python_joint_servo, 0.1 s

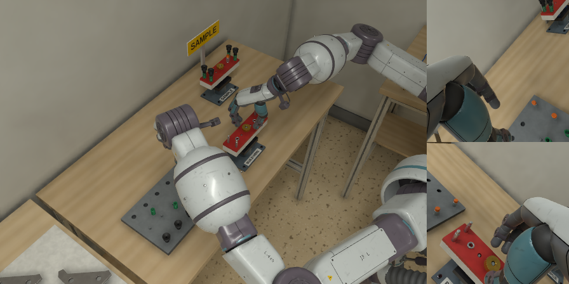R joints 130 8 -76 102 62 -88 66, 672 259 169, 2 1 -100, 90 44 2, 40, tips 21 28 153, 34 88 154, 9 88 155. L joints -16 99 74 95 99 -75 -2, 701 554 242, -1 0 -100, -96 29 1, 23, tips 21 -27 153, 22 -88 155, 9 -55 93. Torso joints 282. Camera 92 997 1123, 47 -47 -75, -71 -71 0
right.servo_j([2.269, 0.139, -1.325, 1.777, 1.074, -1.541, 1.145])
right.gripper.move(0.040)
right.move_thumb(0.021, 0.028, 0.153)
right.move_index(0.034, 0.088, 0.154)
right.move_middle(0.009, 0.088, 0.155)
left.servo_j([-0.275, 1.735, 1.291, 1.654, 1.734, -1.304, -0.030])
left.gripper.move(0.023)
left.move_thumb(0.021, -0.027, 0.153)
left.move_index(0.022, -0.088, 0.155)
left.move_middle(0.009, -0.055, 0.093)
torso.move(0.282)

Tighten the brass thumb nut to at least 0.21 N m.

right.servo_j([2.260, 0.157, -1.298, 1.763, 1.123, -1.482, 0.998])
right.move_thumb(0.021, 0.027, 0.153)
left.move_thumb(0.022, -0.028, 0.153)
left.move_middle(0.008, -0.055, 0.093)
